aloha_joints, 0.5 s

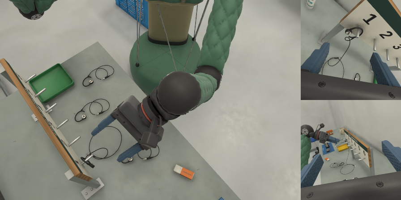R joints 14 48 40 143 -102 72 11, 522 -436 381, 90 43 -7, 43 -90 2, 110. L joints 50 -7 -17 98 39 -95 19, 867 -124 219, 42 -69 -58, -53 -71 46, 77. Torso joints 519. Camera 989 -17 758, -41 -4 -91, -10 100 0
[0.866, -0.121, -0.298, 1.716, 0.683, -1.659, 0.331, 0.70, 0.246, 0.842, 0.697, 2.503, -1.778, 1.259, 0.190, 1.00, 0.519]

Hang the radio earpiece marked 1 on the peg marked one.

[0.856, -0.092, -0.273, 1.809, 0.715, -1.733, 0.363, 0.77, 0.246, 0.841, 0.697, 2.501, -1.778, 1.259, 0.188, 1.00, 0.519]
